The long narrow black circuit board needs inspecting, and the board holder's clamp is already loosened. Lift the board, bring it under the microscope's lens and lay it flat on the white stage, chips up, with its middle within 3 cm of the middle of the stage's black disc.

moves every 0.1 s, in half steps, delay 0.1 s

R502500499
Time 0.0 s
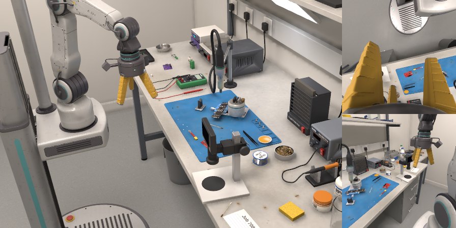C530 R453665572500600500471500596101e398585604

R508504504500494500500
R515512511500486500500
R527522522500474500500
R541532535500460500500
R552540544500448500500
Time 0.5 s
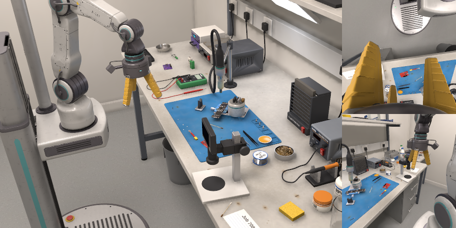C530 R457668576500600500457500590100e400585604

R558544550500440500500
R562548552500436500500
R562548552500436500500
R562548552500436500500
R565548553499434498500
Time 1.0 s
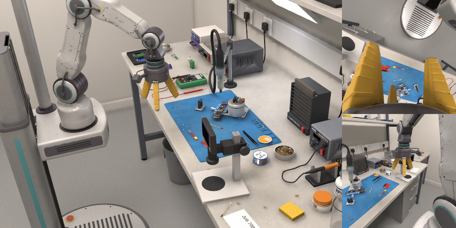C530 R473681590499600500414499551100e415589603

R565548553501434497500
R562548552499436498500
R562548552500436500500
R562548552500436500500
R562548552501436497500
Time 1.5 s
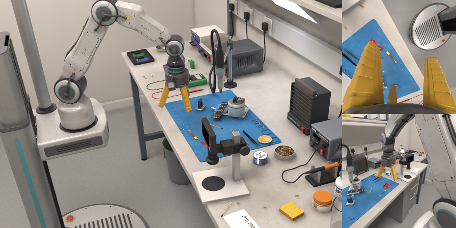C530 R490695605499600500400499491100e433597607

R562548552501436497500
R562548552501438497500
R562550552500438500487
R559550551500440500500
R557548551501446497500
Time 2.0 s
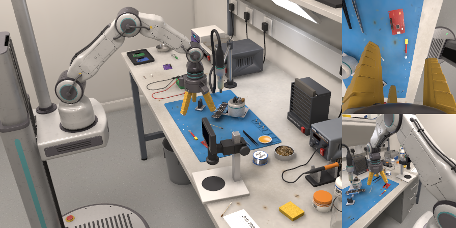C530 R507708619499600500423499436100e450611614

R549544547501454497500
R541542542501462497500
R534538535502472499500
R526532528500482500500
R517524522500490500500
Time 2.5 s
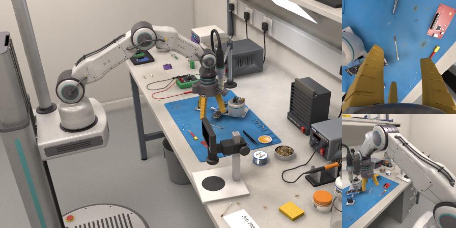C530 R519720631499600500452499412088e460628622

R510516515501496497500
R506510508501498497500
hold
hold
hold
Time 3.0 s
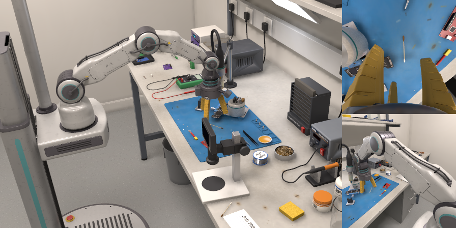C530 R521724634500600500455500411088e463633624

hold
hold
R499498498
hold
R499498498
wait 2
R508510504500496500481
R514522510500492500462
R513528508500492500500
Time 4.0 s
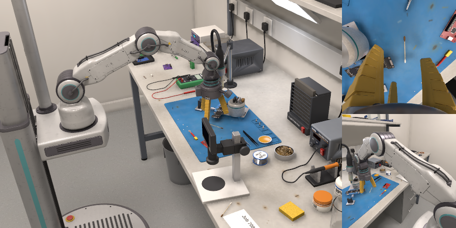C530 R522725635500600500457500410088e463634624

R508526504500496500460
R504522502500498500500
R503514501500498500460
R502508499500500500460
hold
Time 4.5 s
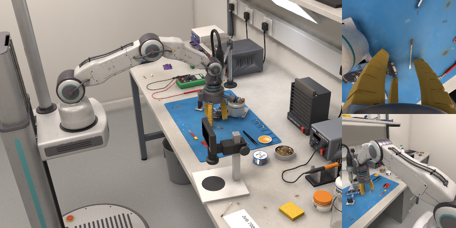C530 R524731636499600500460500408061e466640625

hold
hold
hold
hold
R499492498
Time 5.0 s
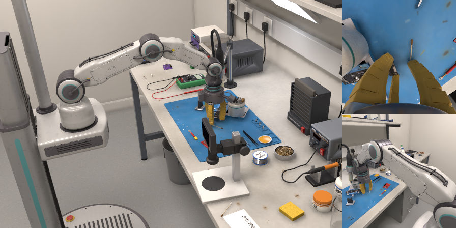C530 R524731636499600500460500409040e466641625

R499486498
R498480497
R495476493
R494472487
R494474485
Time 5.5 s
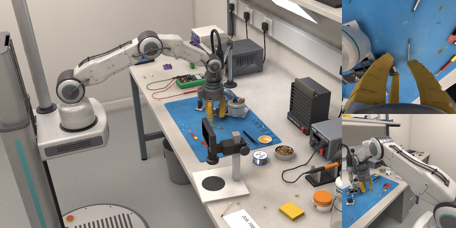C530 R524726635500600500460500409040e465638625

R493482486
R495488489
R497494492
hold
hold
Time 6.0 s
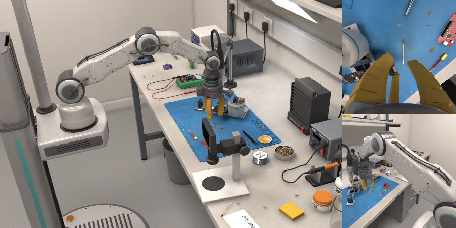C530 R522723632499600500460500409040e463634623

hold
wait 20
R491494487
R480490470
R463490450500502500500
R448490434500506500500
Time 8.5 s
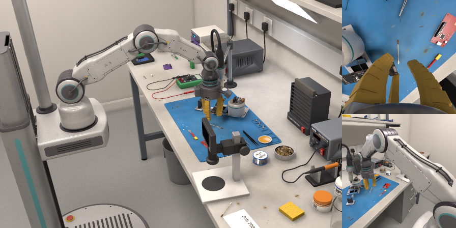C530 R520721628500600500459500409040e462630621

R437490419500512500500
R434494410500518500500
R435496404500522500500
R438498399500524500500
R446498396501526502500
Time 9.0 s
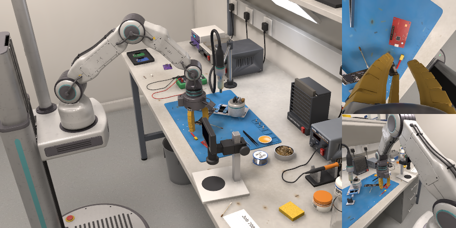C530 R501720602501600500444500417040e452614605

R452500395501530502500
R458502393500532500500
R463502392500532500500
R469504391500532500500
R475506389500534500500
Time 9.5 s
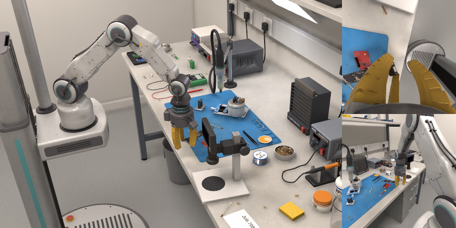C530 R490720575500600500424500435040e447612592

R481508387500536500500
R488508387500534500500
R495510394500532500500
R503512401500530500500
R507514415500526500500
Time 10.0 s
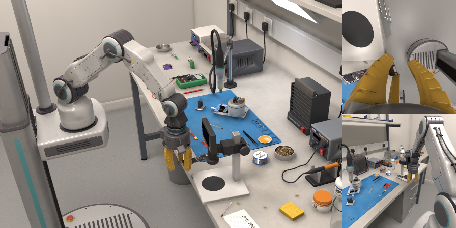C530 R487723544500600500407500463040e444618574

R512516429499522498500
R516516445499518498500
R516516460500514500500
R515516475
R512514489499504498500
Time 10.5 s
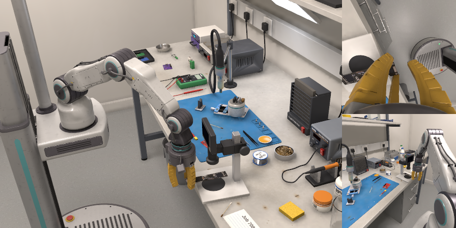C530 R490727528499600501402499480040e446630564

R506508498
hold
hold
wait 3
R502500503
hold
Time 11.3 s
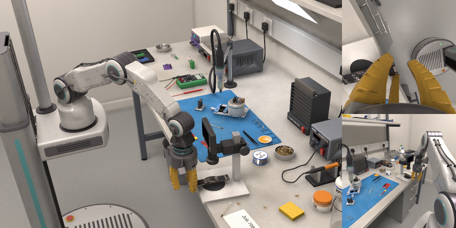C530 R491729527500600500402500481040e447633563

hold
hold
R499508503
R501516504
R501518504
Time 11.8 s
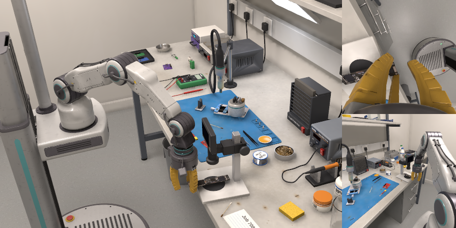C530 R491730528500600500402500481040e447633563

R501516504
hold
hold
hold
R500500500500502500511
hold
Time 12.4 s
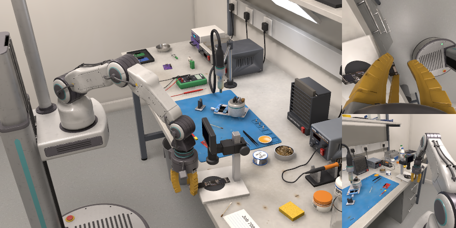C530 R492733528500600500402500481040e448635563

R498500501500500500500
hold
hold
hold
R498494501
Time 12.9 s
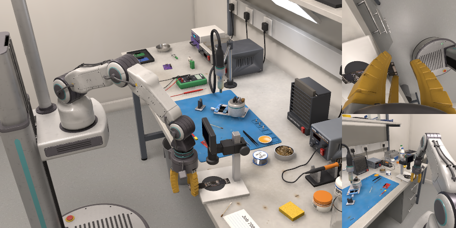C530 R491733528500600500402500481052e448635562

R496482501
R487466499500500500535
R475452495
R467446494
R462450494
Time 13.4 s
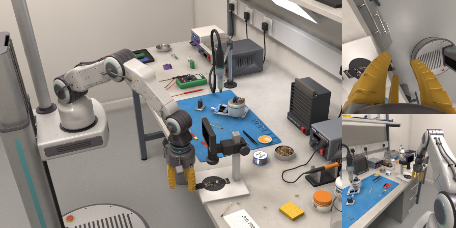C530 R489726527500600500402500481052e445629563

R465458495
R469466494
R475474495
R482482498
R490490500
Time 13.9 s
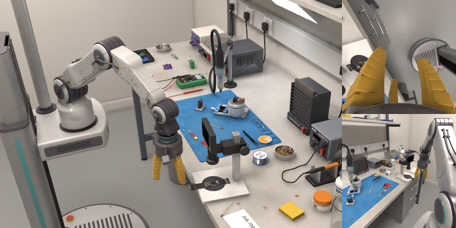C530 R479715526500600500402500481081e438619564

hold
hold
hold
hold
hold
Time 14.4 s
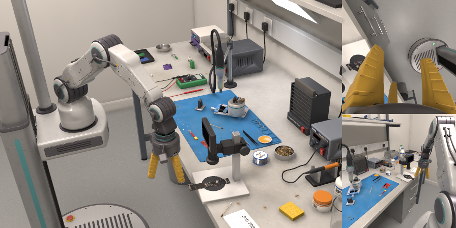C530 R478714525500600500402500481088e437618564

hold
hold
hold
hold
hold
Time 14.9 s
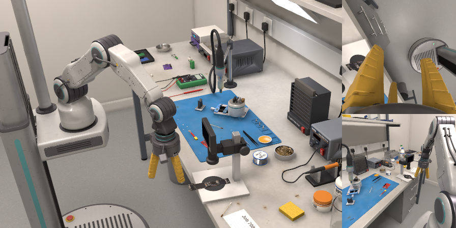C530 R478714525500600500402500481088e437618564

done
